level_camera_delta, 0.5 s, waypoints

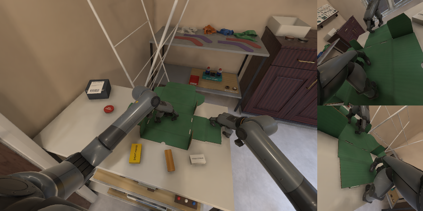R 304 580 420, 5 98 20, -55 -15 82, 25, tips 17 18 108, 27 75 109, 6 44 75, -13 40 67. L 39 578 474, 2 100 0, -95 2 -31, 34, tips 17 -12 111, 27 -81 113, 6 -44 75, -13 -40 67. Base. Head 17 45. Camera 1384, 0 70 71, 100 0 0

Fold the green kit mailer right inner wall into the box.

R486497506499501500501t500499501i500500500m500499500r500500500 L500515499500500501505t499501501i501491502m500500499r500500499 B500500500
